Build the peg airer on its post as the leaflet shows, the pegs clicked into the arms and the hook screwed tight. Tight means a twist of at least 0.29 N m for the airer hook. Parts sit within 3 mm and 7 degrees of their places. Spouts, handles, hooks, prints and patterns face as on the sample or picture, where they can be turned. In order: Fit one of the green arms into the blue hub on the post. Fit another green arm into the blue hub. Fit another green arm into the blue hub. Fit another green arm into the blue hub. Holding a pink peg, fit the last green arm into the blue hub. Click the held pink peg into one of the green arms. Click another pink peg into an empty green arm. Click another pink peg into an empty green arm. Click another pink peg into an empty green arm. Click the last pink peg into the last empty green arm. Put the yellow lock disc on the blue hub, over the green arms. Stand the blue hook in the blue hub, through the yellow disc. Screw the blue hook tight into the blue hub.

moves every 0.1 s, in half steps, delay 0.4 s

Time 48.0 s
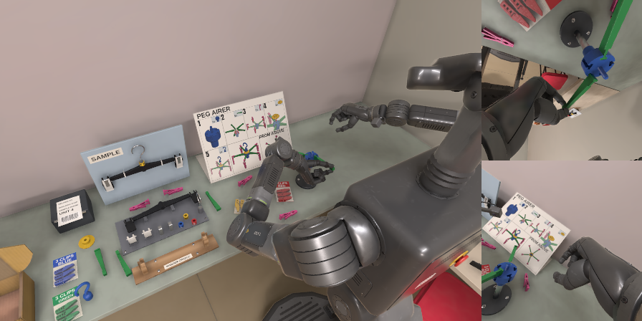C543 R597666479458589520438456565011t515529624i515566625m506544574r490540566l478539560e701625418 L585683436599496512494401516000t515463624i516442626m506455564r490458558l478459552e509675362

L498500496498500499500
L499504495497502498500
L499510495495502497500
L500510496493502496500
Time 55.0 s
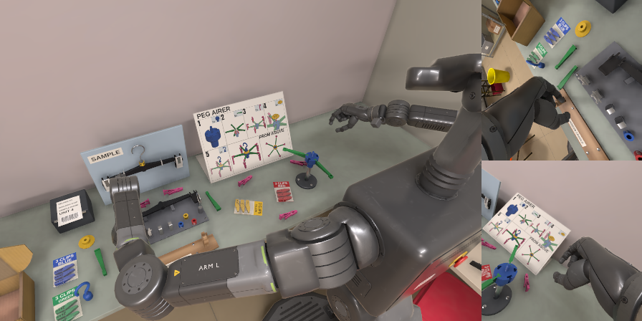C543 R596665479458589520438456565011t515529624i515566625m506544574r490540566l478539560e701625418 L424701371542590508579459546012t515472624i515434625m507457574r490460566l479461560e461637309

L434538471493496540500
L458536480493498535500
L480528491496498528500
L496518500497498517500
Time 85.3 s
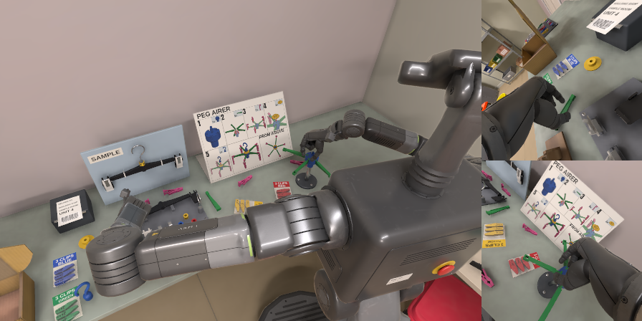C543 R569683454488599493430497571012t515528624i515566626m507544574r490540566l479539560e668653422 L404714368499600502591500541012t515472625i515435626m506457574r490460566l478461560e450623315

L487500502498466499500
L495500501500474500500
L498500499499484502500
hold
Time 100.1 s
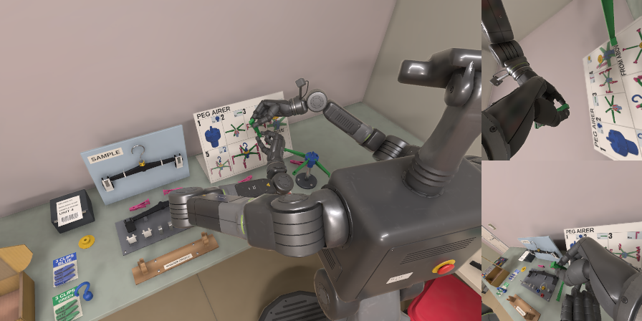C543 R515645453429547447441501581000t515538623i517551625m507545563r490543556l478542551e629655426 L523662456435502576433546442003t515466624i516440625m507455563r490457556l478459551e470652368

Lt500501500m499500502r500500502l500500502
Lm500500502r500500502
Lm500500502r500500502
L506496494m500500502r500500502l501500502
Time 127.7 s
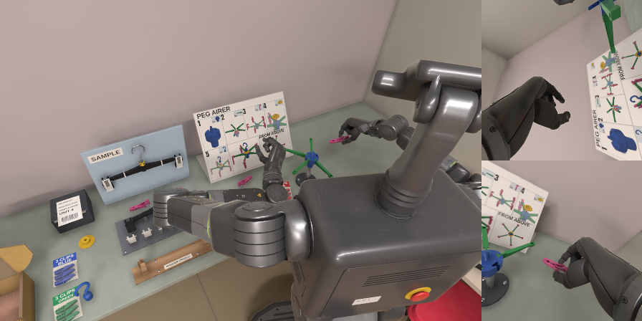C543 R608680478470593519474473593008t516530624i516562626m507544567r490542559l478541554e676656384 L523661444444502583427546449010t515471624i515435626m506457574r490460566l479461560e458654369

B501500500
B508503500
B522508500
B536513500
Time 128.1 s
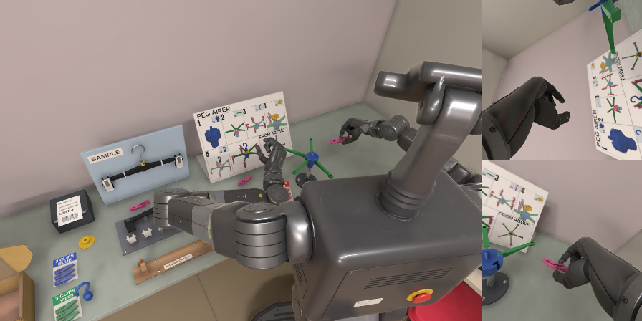C543 R608681478470594519474473593008t516530624i516562626m507544567r490542559l478541554e676656384 L523661444444502583427546449010t515471624i515435626m506457574r490460566l479461560e459654369

B544515500
B543514500
B534511500
B518506500
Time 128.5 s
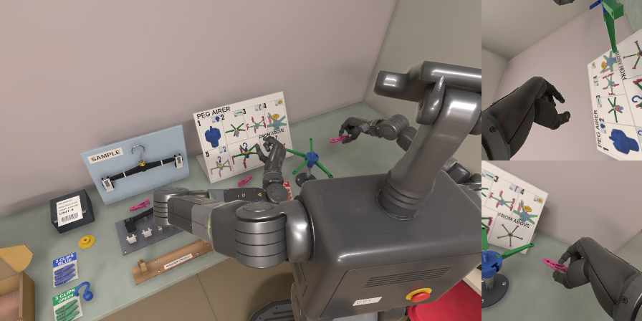C543 R608680479470593520474472593008t516530624i516562626m507544567r490542559l478541554e674656388 L523661445444502583427546450010t515471624i515435626m506457574r490460566l479461560e457654372

hold
hold
hold
hold
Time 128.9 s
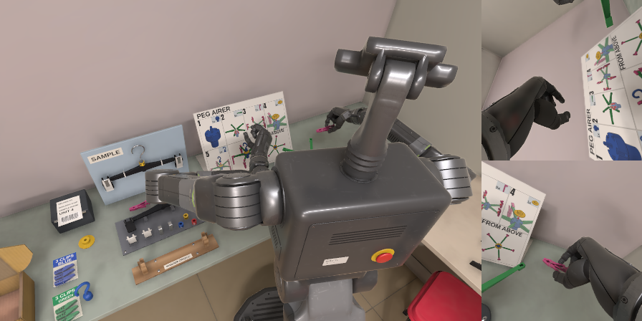C543 R598681498470594519474473593008t516530624i516563626m507544567r490542559l478541554e666656404 L513662464444503583427546449010t515471624i515435626m506457574r490460566l479461560e449654388

hold
hold
hold
hold
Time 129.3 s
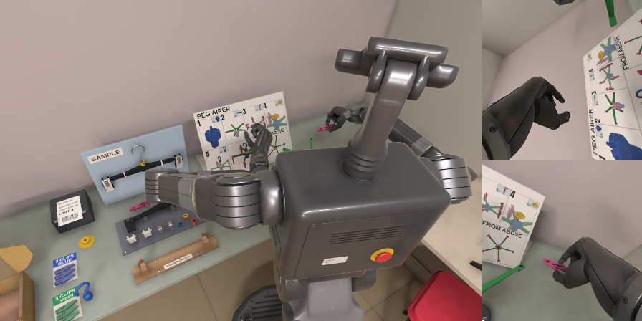C543 R599680497470593520474472593008t516530624i516562626m507544567r490542559l478541554e666656404 L514661463444502583427546450010t515471624i515435626m506457574r490460566l479461560e448654389

hold
hold
L498496499498500499500t500501500
L498488499493502496500t500506500i500494500
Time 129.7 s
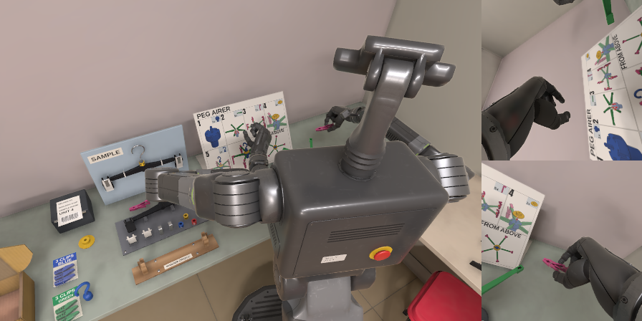C543 R598681499470594519474473593008t516530624i516563626m507544567r490542559l478541554e665656405 L513662465444502583427546449010t515471624i515435626m506457574r490460566l479461560e448654390

L495476497487502490500t500512500i500488500
L490466494477502484500t500516500i500484500
L485464489470504480500t500514500i500486500
L479464485466506478500
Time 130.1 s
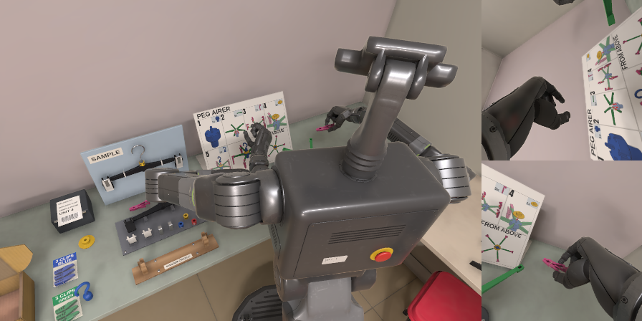C543 R598681499470594519474473593008t516530624i516563626m507544567r490542559l478541554e665656405 L513661465444502583427546449010t515471624i515435626m506457574r490460566l479461560e448654390

L472472484466506478500
L467482481466506478500e457450475
L464492479466506478500e455450467
L458502476466504478500e453452457
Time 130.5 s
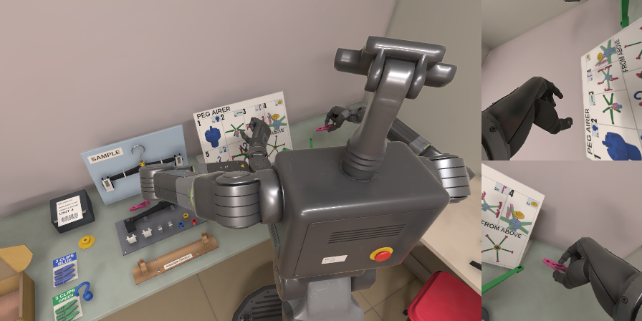C543 R598681499470594519474473593008t516530624i516563626m507544567r490542559l478541554e665656405 L512657464446519582430545444034t515487624i515419626m506457574r490460566l479461560e445650389

L454510476466504478500e455458446
L453520473466504478500e455456439
L452528472466506478500
L451538474466504478500
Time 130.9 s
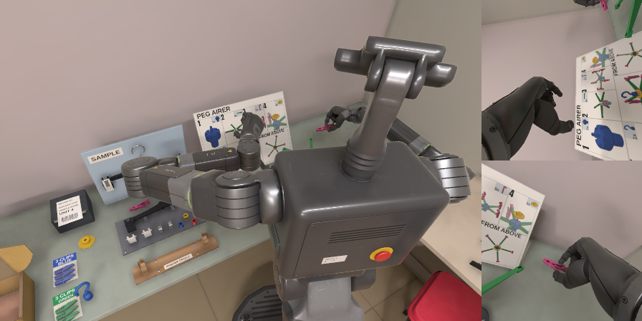C543 R598681499470593519474473593008t516530624i516563626m507544567r490542559l478541554e665656405 L506654461455545577434542437039t515491624i515416626m506457574r490460566l479461560e436641384

L448548474466504478500
L451556474466504478500
L452560475468506479500
L454566476466506478500
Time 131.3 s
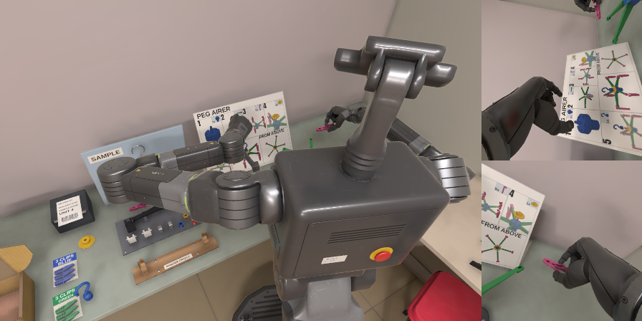C543 R598681499470594519474473593008t516530624i516562626m507544567r490542559l478541554e665656405 L498659455465567566438536430039t515491624i515416626m506457574r490460566l479461560e428632372

L455570478466506478500
L455572481468504479500
L460574481468504479500
L465574484466504478500
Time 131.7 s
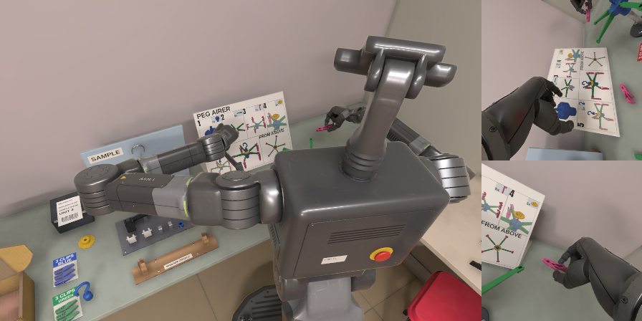C543 R598681499470594519474473593008t516530624i516562626m507544567r490542559l478541554e665656405 L489670450478584550441529425039t515491624i515416626m506457574r490460566l479461560e423626359

L469572486466504478500
L476568490466504478500
L481560493468506479500
L488546497472506481500
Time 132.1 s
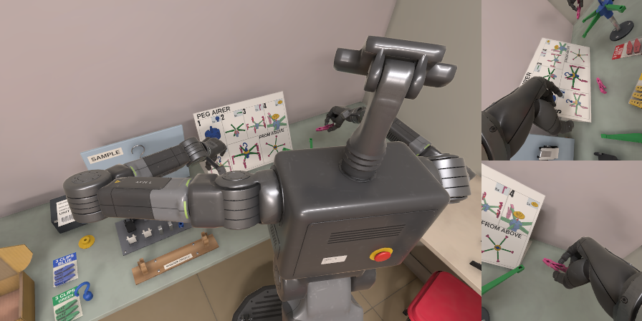C543 R598681499470594519474473593008t516530624i516563626m507544567r490542559l478541554e665656405 L481685445493595531442521422039t515491624i515416626m506457574r490460566l479461560e422624353

L494530499479504485500
L501516498487502490500
hold
hold
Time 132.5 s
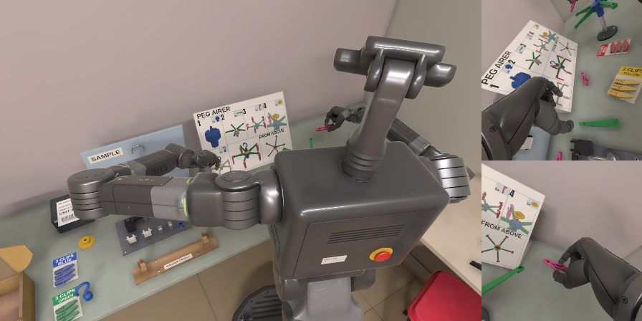C543 R598681499470594519474473593008t516530624i516563626m507544567r490542559l478541554e665656405 L476699443508599509442512420039t515491624i515416626m506457574r490460566l479461560e422625357

hold
hold
L502496501502504504500t500496500i500502500
L503500502504510509500t500490500i500508500
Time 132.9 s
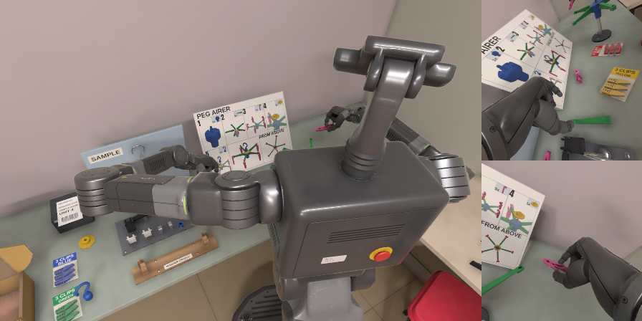C543 R598681499470594519474473593008t516530624i516563626m507544567r490542559l478541554e665656405 L475703442516599499441508420039t515491624i515416626m506457574r490460566l479461560e423627360

L499520502505516515500t500487500i500511500e505502519
L491544499505516519500t500489500i500512500e506506522
L483552497503512518500t500491500i500511500
L480546495499508513500t500497500i500506500
L485526494498504508500t500498500i500505500
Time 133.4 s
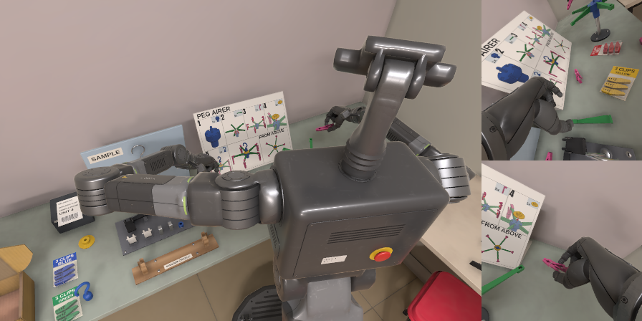C543 R598681499470594519474473593008t516530624i516563626m507544567r490542559l478541554e665656405 L475703443513599500439508421034t515487624i515418626m506457574r490460566l479461560e423627360

L493512496t500501500
Lt500496499i500507498m500500499r500500499l500500499
L501498498t500499500i500501500m500500501r499500500l500501500
Lt500497499i500503499m500499500r500500499
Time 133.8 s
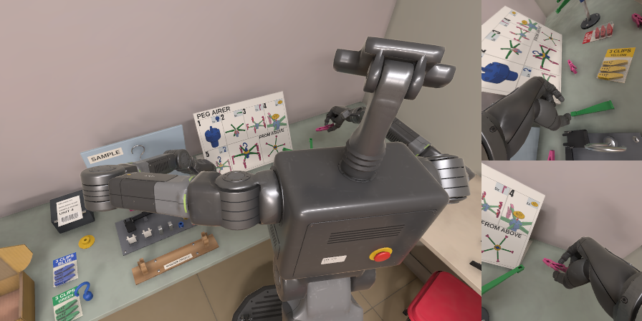C543 R598681499470594519474473593008t516530624i516563626m507544567r490542559l478541554e665656405 L473711443503600501432503427017t515476624i515431626m506457574r490460566l479461560e424629364

Lt501493498i501507498m500500498r500499498l500500498
Lt500499500i500498500m500499500r500500501l500499500
L501502498t500501501m500500501r500500501l500500501
L501512498
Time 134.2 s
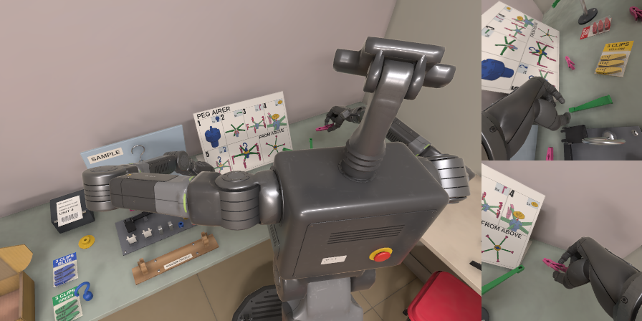C543 R598681499470594519474473593008t516530624i516563626m507544567r490542559l478541554e665656405 L471714442500600500431500428012t515474624i515436625m506457573r490460566l479461559e424629364

L502520497
L502522497
L501520498
L501520498
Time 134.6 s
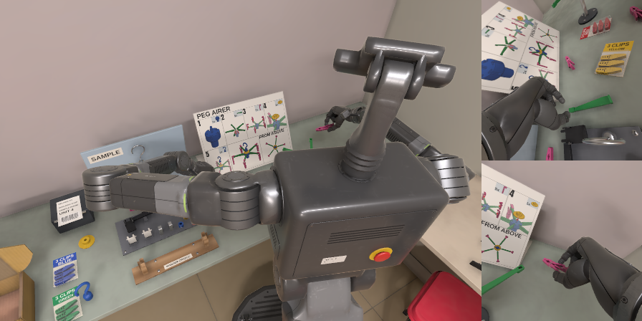C543 R598681499470594519474473593008t516530624i516563626m507544567r490542559l478541554e665656405 L471714442500600500431500428011t515472624i516435625m506456574r490460566l478461560e424629364

L501520498
L501520498
L501516498
hold
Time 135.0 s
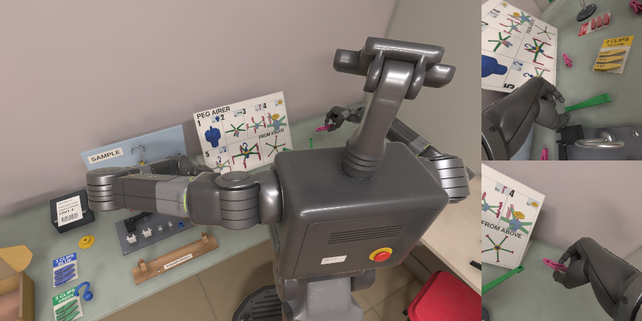C543 R598681499470594519474473593008t516530624i516563626m507544567r490542559l478541554e665656405 L471719442500600500431500428012t515472624i516434625m506456574r490460566l478461560e425631365

L498502499501498503500
Lt500497500i500501500
L499502497500500500500t500495500i500504500
hold
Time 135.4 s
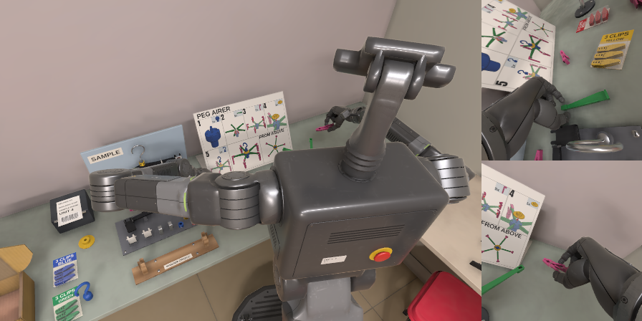C543 R598681499470594519474473593008t516530624i516563626m507544567r490542559l478541554e665656405 L472723442501600500431500428012t515473624i516434625m506456574r490460566l478461560e426633366

L499502497t500495500i500504500
Lt500495500i500504500
Li500504500
Lt499494499i500505500
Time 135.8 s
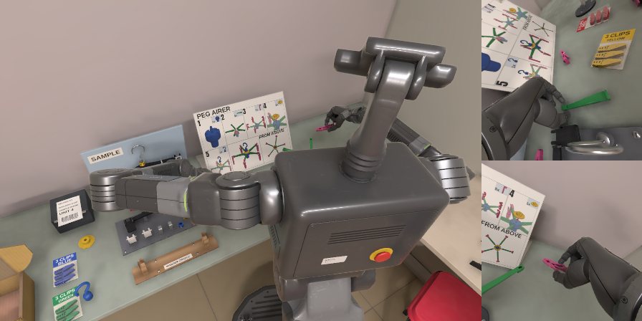C543 R598681499470594519474473593008t516530624i516563626m507544567r490542559l478541554e665656405 L472722442500600500431500427009t515470624i516436625m506456574r490460566l478461560e426633366

Lt499493499i500505500
Li501505500
Lt500497499i500503499
Lt501491497i501507497m500500498r500500498l501499498
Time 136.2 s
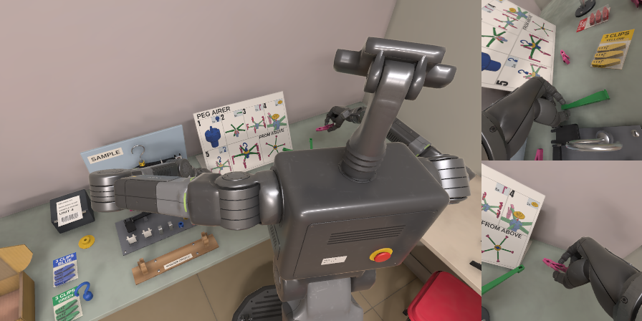C543 R598680498470594519474473593008t516530624i516563626m507544567r490542559l478541554e665656405 L471722442500600500431500427005t516468625i516441625m506456574r490460566l478461560e426633366

Lt502485495i502513495m500500497r500500497
Lt502484494i503515494m500500497l501499497
Lm500500497r500500497l501500497
Lt502485495m500500497r500500497
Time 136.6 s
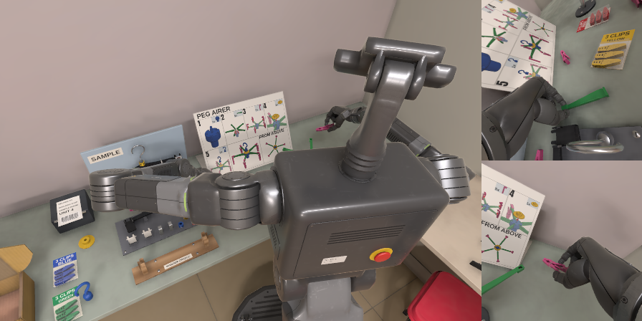C543 R598681499470594519474473593008t516530624i516562626m507544567r490542559l478541554e665656405 L471722442500600500431500427001t515466625i516443626m506456574r490460566l478461560e426633366

L500500496i502515494m500500497r500500497l500500498
L500498496m500500497r500500497l500500498
L500492496
L501484498m500500497r500499497l500499498
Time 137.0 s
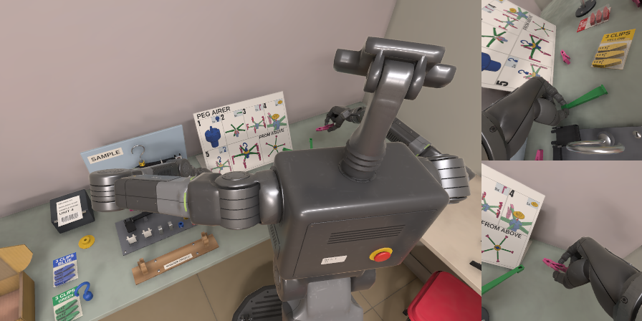C543 R598681499470594519474473593008t516530624i516563626m507544567r490542559l478541554e665656405 L471723442500600500431500427000t515464624i517444625m506456570r490460562l479460556e426633366

L500476500
L500472500
L501472498m500500497r500499498l500499498
L501472498
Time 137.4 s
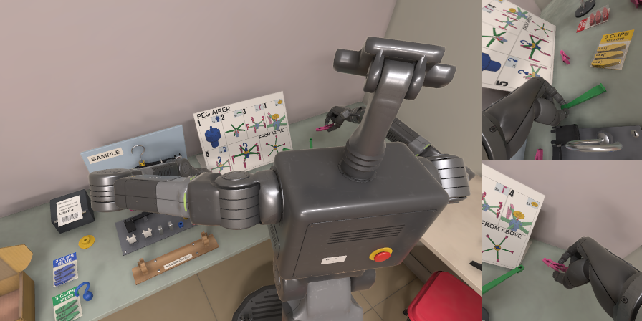C543 R598681499470594519474473593008t516530624i516563626m507544567r490542559l478541554e665656405 L471722442500600500431500427000t515464624i516444625m506456567r490460559l479460554e426633366

L501480498
Lm500499499r499498499
L501496498
hold
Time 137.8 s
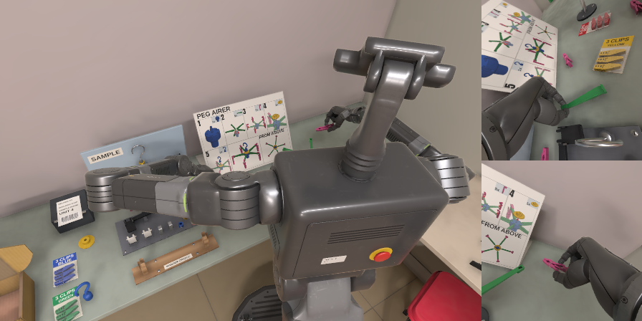C543 R598681499470594519474473593008t516530624i516562626m507544567r490542559l478541554e665656405 L471718442500600500431500427000t515464624i516444625m506456565r490459557l478459552e425631365

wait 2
L503478502
L507456508
L511442513
L511444513e499478506
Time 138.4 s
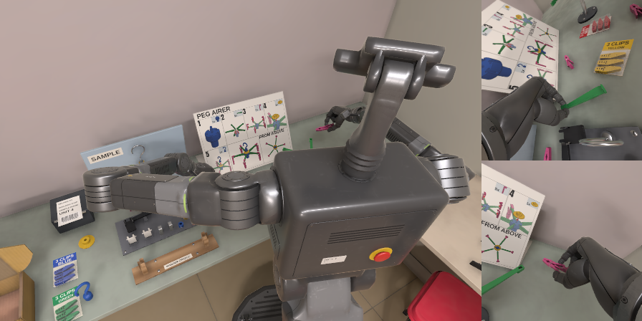C543 R598681499470594519474473593008t516530624i516563626m507544567r490542559l478541554e665656405 L471715442500600500431500427000t515464624i516444625m507455563r490457556l478458551e425630364

L508460509499500502500
hold
L503496499
hold
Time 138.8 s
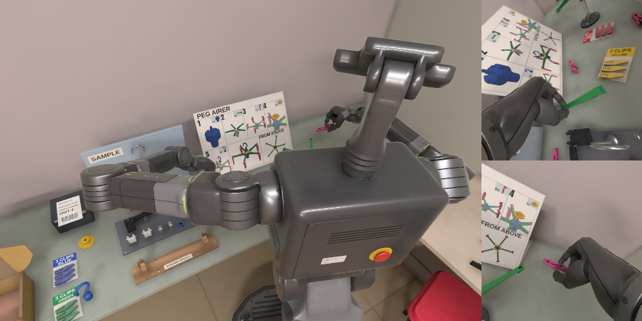C543 R598681499470594519474473593008t516530624i516563626m507544567r490542559l478541554e665656405 L472709443500600500431500427000t515464624i516444625m507455563r490457556l478458551e424628364

hold
hold
B500499499
B496492491
B489479477
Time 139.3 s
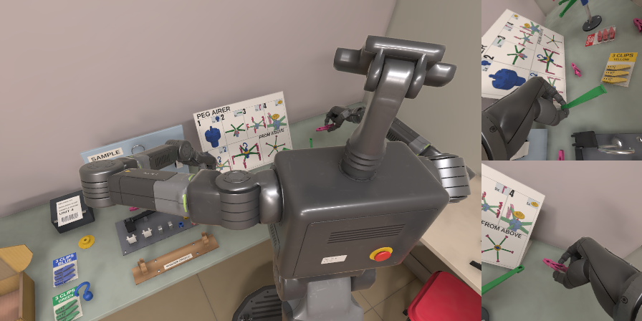C543 R598681499470594519474473593008t516530624i516562626m507544567r490542559l478541554e665656405 L473704445499600499431499427000t515464624i516444625m507455563r490457556l478458551e424626365

L506496497502500501500 B481465462
B476457453
B475456452
B479463459
B487475473
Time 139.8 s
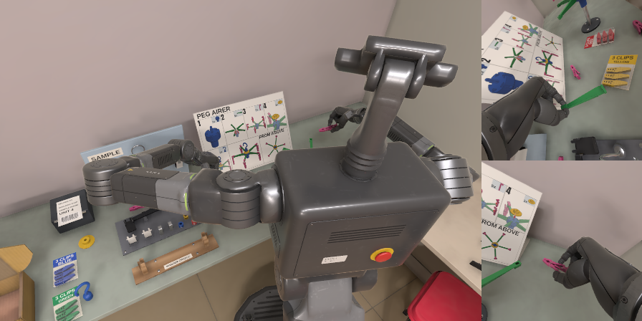C543 R604681497472594520477473593008t516530624i516563626m507544567r490542559l478541554e671656401 L478705446500600499429500429000t515464624i516444625m507455563r490457556l478458551e428626367

hold
hold
hold
hold
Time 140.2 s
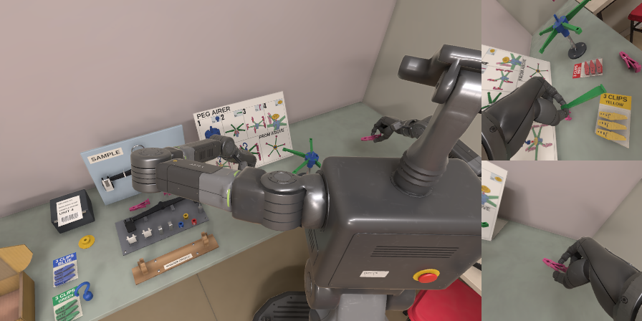C543 R642681482473593524489473595008t516530624i516562626m507544567r490542559l478541554e695656377 L510703447499600500421499438000t515464624i516444625m507455563r490457556l478458551e450626376

hold
hold
hold
hold
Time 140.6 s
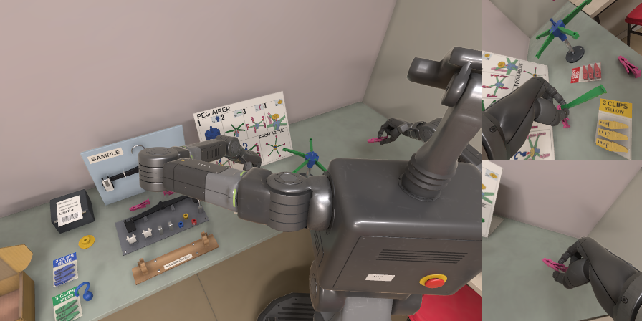C543 R647680478474594524491473596008t516530624i516563626m507544567r490542559l478541554e697656375 L515704448499600500420500440000t515464624i516444625m507455563r490457556l478458551e453626377

hold
hold
hold
L504486498503506506500
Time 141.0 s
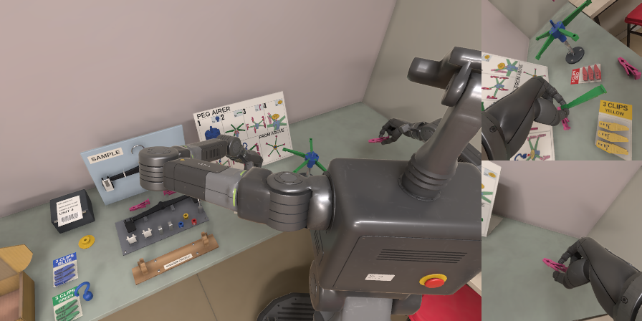C543 R648681478474593524491473596008t516530624i516562626m507544567r490542559l478541554e698656374 L516704447499600500419500441000t515464624i516444625m507455563r490457556l478458551e453626377

L506474497508510514500
L514458499513518521500
L522448499514522527500
L532436500515524530500
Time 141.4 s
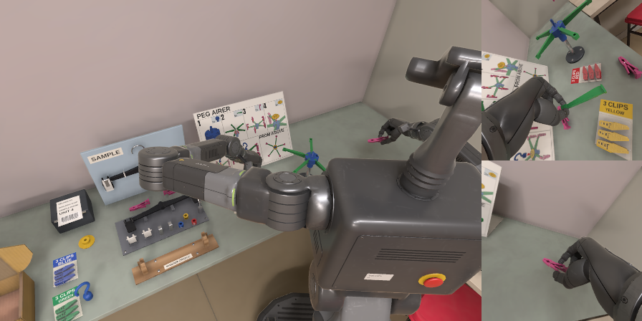C543 R648681479474594524491473596008t516530624i516562626m507544567r490542559l478541554e698656374 L516704448499600500420500441000t515464624i516444625m507455563r490457556l478458551e453626377

L538432501515524530500
L545430503516524528500
L551430504516526528500
L558432504515524530500
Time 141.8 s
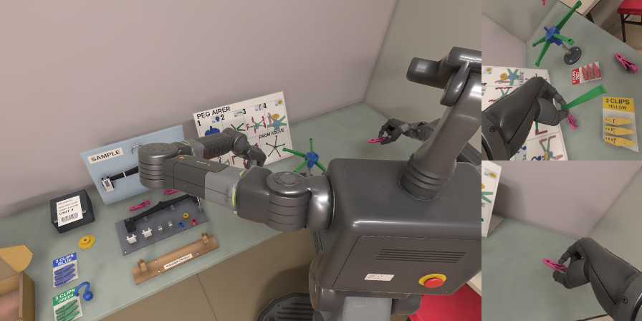C543 R648681479474594524491473596008t516530624i516562626m507544567r490542559l478541554e698656374 L518698448487599508414493449000t515464624i516444625m507455563r490457556l478458551e454623379

L562434504515524530500e541474561
L568438507515524530500e551470567
L570442506515524530500e559470569
L574448508515524530500e566468570
